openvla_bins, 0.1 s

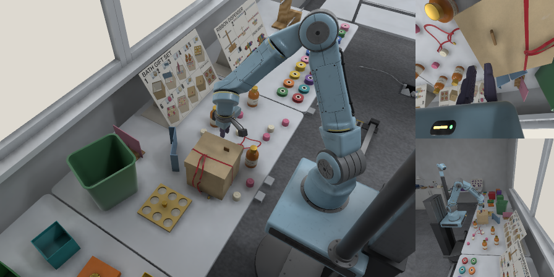R 58 -19 1165, -1 64 77, -61 61 -51, 16. Base. Camera 1093, 1 -65 -76

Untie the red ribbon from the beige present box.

118 135 115 128 122 122 57 128 128 128
